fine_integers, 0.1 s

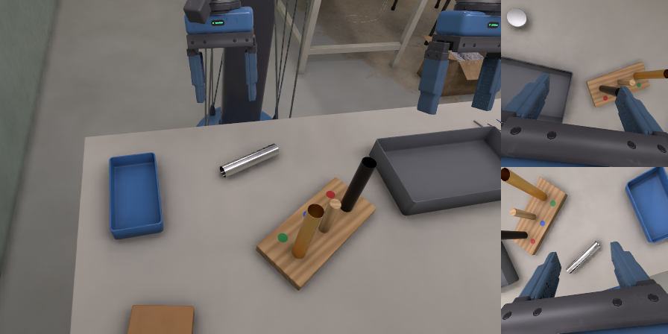R 532 -145 205, 39 8 -92, -15 -98 -16, 71. L 627 184 256, 46 -1 -89, 14 -99 9, 94. Camera 992 -202 579, -62 15 -77, 13 99 9
53240,-14508,20497,-29486,2770,-5847,7145,62682,18368,25597,29941,2354,7252,9400

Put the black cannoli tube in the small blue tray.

53585,-9110,19408,-29127,1318,-7421,6745,62869,19946,25691,29344,2982,8959,9400
